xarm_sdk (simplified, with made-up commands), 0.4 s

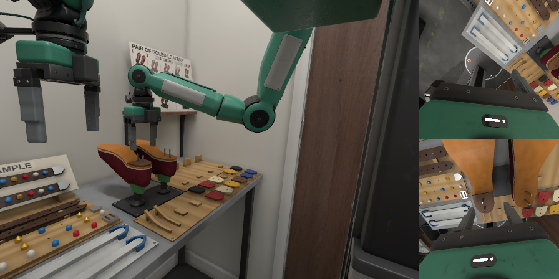R 502 -79 210, 1 0 -100, 2 -100 0, 68. L 340 194 300, 0 0 -100, 50 -86 0, 110. Base. Camera -37 343 353, 55 -82 -18, -83 -56 5
right.set_servo_cartesian([501.9, -79.0, 209.5, 180.0, -0.3, 1.4])
right.set_gripper_position(526)
left.set_servo_cartesian([340.1, 193.9, 300.4, 179.9, 0.2, 30.2])
left.set_gripper_position(850)
base.move(0.0, 0.0, 0.0)

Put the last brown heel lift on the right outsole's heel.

right.set_servo_cartesian([469.1, -165.5, 222.2, 179.9, -0.1, 1.4])
left.set_servo_cartesian([339.9, 193.1, 300.6, 179.9, 0.1, 30.2])
base.move(0.1, 0.2, 0.0)
